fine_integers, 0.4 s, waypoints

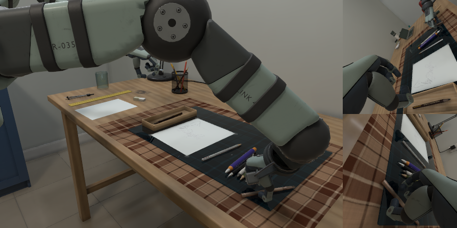R 521 -423 5, 8 -4 -100, 46 89 0, 10, tips 14 23 91, 14 56 92, 5 36 62, -8 34 55. L 570 36 170, 15 -27 -95, -44 84 -31, 12, tips 14 -22 90, 14 -57 92, 5 -36 63, -9 -34 56. Camera 80 -659 376, 60 71 -37, 77 -64 -1
52052,-42319,532,7155,29719,-354,1023,1444,2330,9056,1431,5603,9176,549,3624,6241,-812,3370,5516,56953,3558,17003,-7224,29416,-4649,1216,1387,-2195,9016,1420,-5715,9153,498,-3627,6273,-869,-3370,5561

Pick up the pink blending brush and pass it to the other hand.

52048,-42322,132,7155,29711,-346,1126,1450,2344,9056,1414,5606,9178,548,3630,6256,-813,3345,5497,56942,3548,17004,-7364,29362,-4654,1232,1389,-2186,9017,1364,-5719,9150,492,-3643,6265,-873,-3378,5562
